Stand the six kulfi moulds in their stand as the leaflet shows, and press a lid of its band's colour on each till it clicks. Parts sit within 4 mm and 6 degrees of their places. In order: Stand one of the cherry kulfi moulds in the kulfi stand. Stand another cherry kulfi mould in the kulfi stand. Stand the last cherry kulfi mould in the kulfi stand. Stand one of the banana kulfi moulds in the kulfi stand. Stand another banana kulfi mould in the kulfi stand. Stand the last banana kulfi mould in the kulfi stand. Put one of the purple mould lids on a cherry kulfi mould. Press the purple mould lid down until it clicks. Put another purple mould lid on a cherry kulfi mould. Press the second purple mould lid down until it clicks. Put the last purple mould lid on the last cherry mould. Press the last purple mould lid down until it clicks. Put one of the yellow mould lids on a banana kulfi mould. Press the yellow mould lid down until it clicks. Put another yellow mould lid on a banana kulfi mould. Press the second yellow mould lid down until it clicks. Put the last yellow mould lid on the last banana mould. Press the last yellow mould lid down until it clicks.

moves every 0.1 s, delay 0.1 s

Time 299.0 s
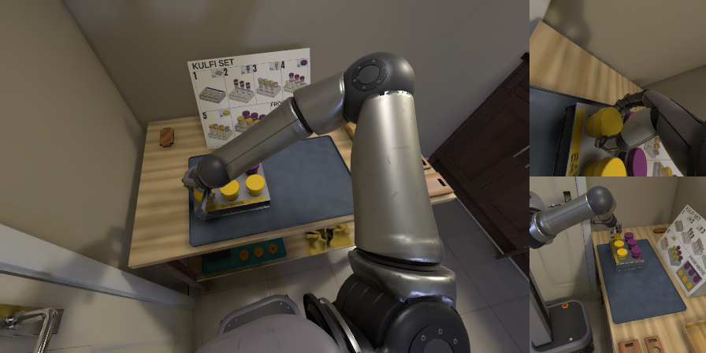C556 R455630325506599513411499545048t513505605i520565606m505566605r491536548e535543312 E481555

hold
R500500499t500511500i500495499m500494499
R500499499t500501500i500500501m500499500
R500498499t500499500i500502500m500502500
R500496499t500498500i500503500m500503500
R500488499t500497500i500503499m500503500
R498481500t500493500i500511500m500511500r500499502
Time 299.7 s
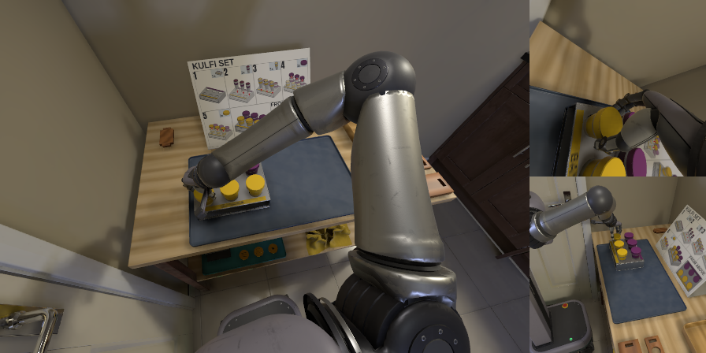C556 R455628325506599513411500545056t513501605i520570606m505570606r491536548e535542311 E481555

R492481504499500505500t500493500i500513500m500512500r500499504
R485487509497500510500t500498500i499509500r500498505
R481493513495500514500r500499505
R481496514495499514500
R486501509497499510500r500500502
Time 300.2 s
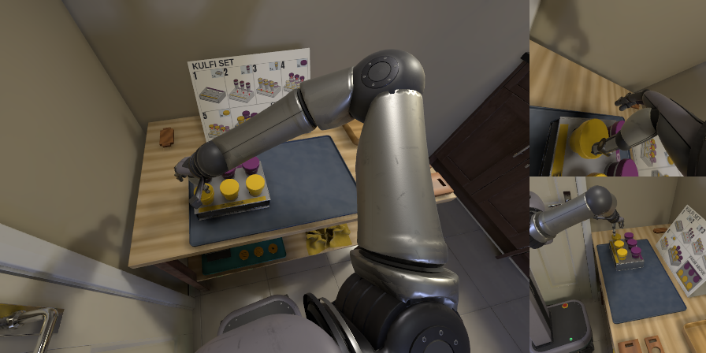C556 R449623328492599508411490545071t513497605i520581606m505581606r491534554e538543312 E481555

R493506504
R497511500
R499514499
R500515499
R500516499
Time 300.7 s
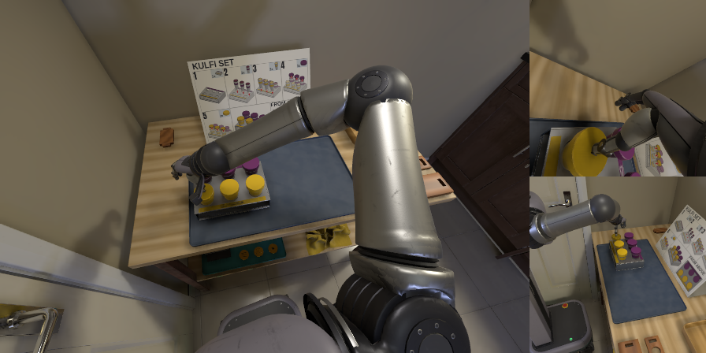C556 R447626330488599507412486545072t512496604i520581606m505581606r491534555e537548315 E481555

R501516500t500502500r500500501
R501514500
R502501501
R501489501t502502501
R500486501t502501501
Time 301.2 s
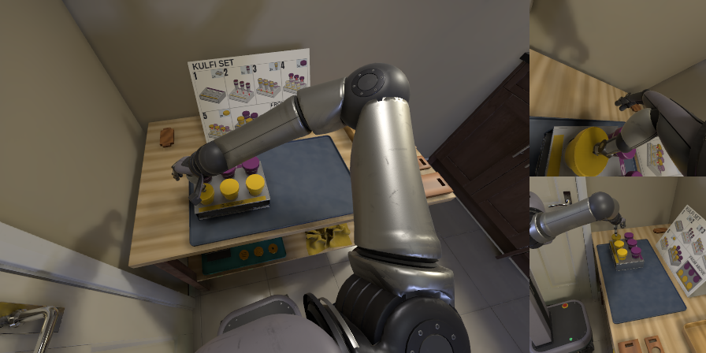C556 R447626330490599506412488545070t512498604i520581606m505581606r491534556e537546314 E481555

Rt501500500
hold
hold
Rt500499500
R502499500499500499500t500497500i500503500m500503500
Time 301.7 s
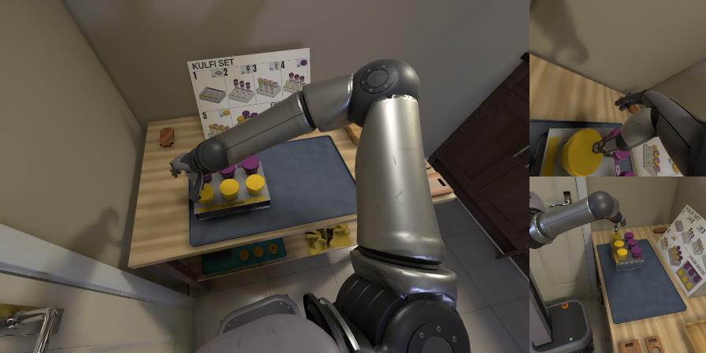C556 R447623330488599506412486545070t513498605i520581606m505581606r491534556e538545313 E481555

R512496500496500493500
R526491501494500488500e497466483
R542485502495501489500e518469482
R554482501
R561482502
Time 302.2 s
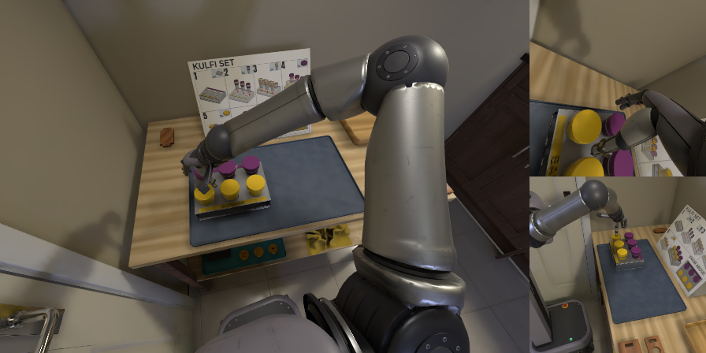C556 R461619331500600501411499546076t513495605i520584606m505584606r491534556e544535307 E481555

R563482501
R563482501e569509477
R562482500e572519473
R562482500e573532470
R563482501e568540466
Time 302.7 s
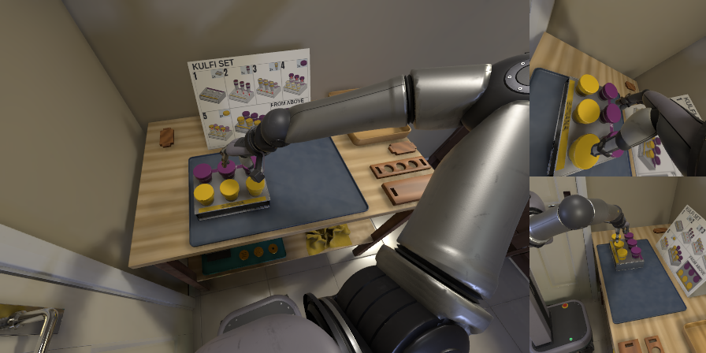C556 R488611332499600501411499546076t513496605i520584606m505584606r491534556e574540297 E481555

R563482501e563550463
R562482501e554562463
R561482500e544575465
R560483501
R553486501
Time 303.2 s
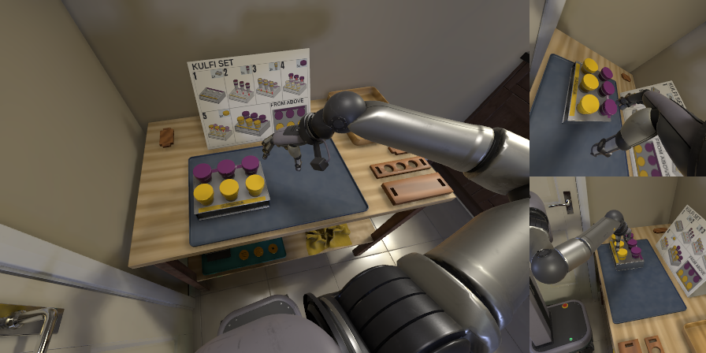C556 R515603333499600501411499546076t513496605i520584606m505584606r491534556e597567281 E481555

R542489501
R525493500
hold
hold
hold
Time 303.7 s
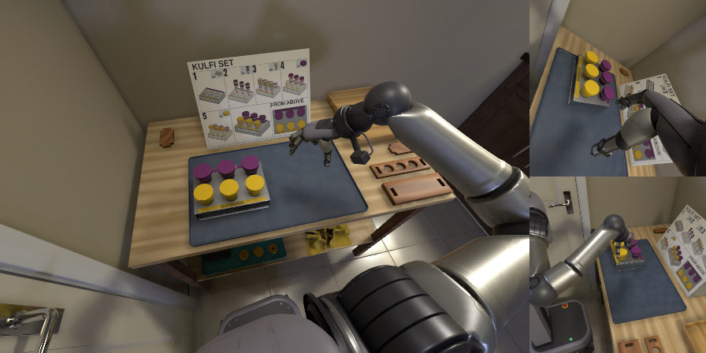C556 R526600333500600500411499546076t513496605i520584606m505584606r491534556e600578276 E481555

hold
hold
hold
R499500500
hold
R498500501
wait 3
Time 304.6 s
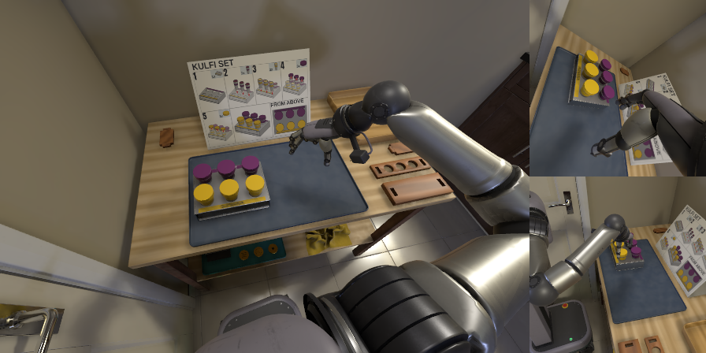C556 R526601334500600500411500546076t513496605i520584606m505584606r491534556e600578276 E481555

hold
hold
hold
hold
hold
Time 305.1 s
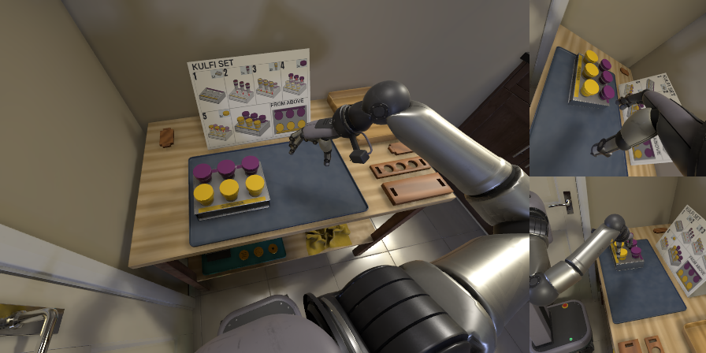C556 R526601334500600500411500546076t513496605i520584606m505584606r491534556e600578276 E481555

hold
hold
hold
hold
hold
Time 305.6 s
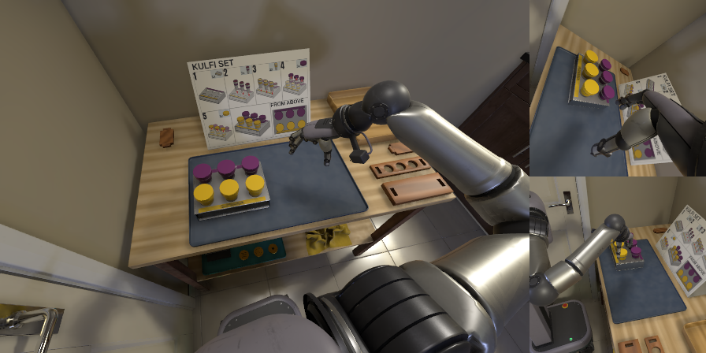C556 R526601334500600500411500546076t513496605i520584606m505584606r491534556e600578276 E481555

done
